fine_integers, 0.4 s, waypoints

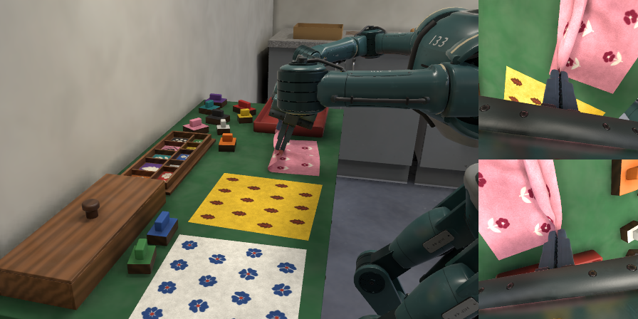R 465 -228 55, 29 5 -96, 94 15 30, 2. L 436 -45 66, 28 1 -96, -96 -7 -28, 2. Base. Camera 279 1020 490, 22 -89 -40, -97 -24 0
46483,-22832,5475,19003,22317,3417,184,43640,-4543,6622,-21431,19877,-2940,180,0,0,0

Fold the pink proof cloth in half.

45316,-22901,4666,18510,21868,4333,0,41346,-4702,5709,-20780,19387,-3715,550,2,4,0
